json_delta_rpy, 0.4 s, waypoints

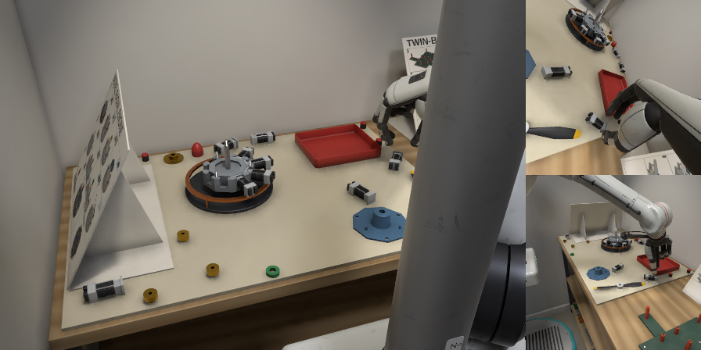R 674 -307 87, 16 -13 -98, 65 76 0, 39, tips 21 36 177, 34 96 178, 9 97 178, -14 57 94, -30 55 85. Base. Camera -245 325 628, 82 -24 -52, -29 -96 -2

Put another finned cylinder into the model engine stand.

{"arm": {"position": {"x": -6.7, "y": 16.4, "z": -35.1}, "rotation": {"roll": -0.1, "pitch": -0.1, "yaw": 0.0}, "grip": 0.29, "thumb": {"thumb_x": -0.1, "thumb_y": 0.1, "thumb_z": 0.0}, "ring": {"ring_x": -0.1, "ring_y": 0.1, "ring_z": -0.8}, "little": {"little_x": 0.4, "little_y": 0.1, "little_z": -0.4}}, "base": {"forward": -0.3, "left": 0.2, "turn_left": 0.0}}
